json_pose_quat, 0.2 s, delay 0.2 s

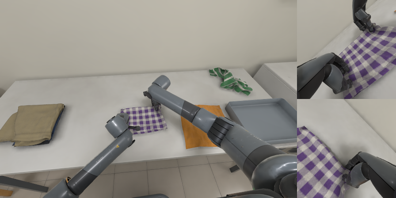R 623 -115 828, -40 -4 -92, 91 9 -40, 0, tips 18 41 122, 24 57 125, 6 58 124, -13 51 121. L 517 76 821, 1 2 -100, -100 3 -1, 25, tips 17 -29 122, 26 -69 124, 6 -72 124, -15 -69 121. Base. Head -7 49. Camera 128 -9 1488, 66 -8 -75, -12 -99 0
{"right": {"position": [0.623, -0.115, 0.828], "rotation": [0.136, -0.655, -0.727, 0.153], "gripper": 0.000, "thumb": [0.018, 0.041, 0.122], "index": [0.024, 0.057, 0.125], "middle": [0.006, 0.058, 0.124], "ring": [-0.013, 0.051, 0.121]}, "left": {"position": [0.517, 0.076, 0.821], "rotation": [0.013, -0.697, 0.717, 0.004], "gripper": 0.025, "thumb": [0.017, -0.029, 0.122], "index": [0.026, -0.069, 0.124], "middle": [0.006, -0.072, 0.124], "ring": [-0.015, -0.069, 0.121]}, "base": [0.000, 0.000, 0.000], "head": [-0.119, 0.849]}

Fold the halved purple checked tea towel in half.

{"right": {"thumb": [0.021, 0.064, 0.112], "index": [0.022, 0.040, 0.117], "middle": [0.006, 0.050, 0.121]}, "left": {"position": [0.520, 0.075, 0.821], "rotation": [0.012, -0.698, 0.716, 0.004], "gripper": 0.031, "thumb": [0.017, -0.025, 0.123], "index": [0.026, -0.070, 0.124], "middle": [0.006, -0.071, 0.125], "ring": [-0.015, -0.068, 0.121]}}
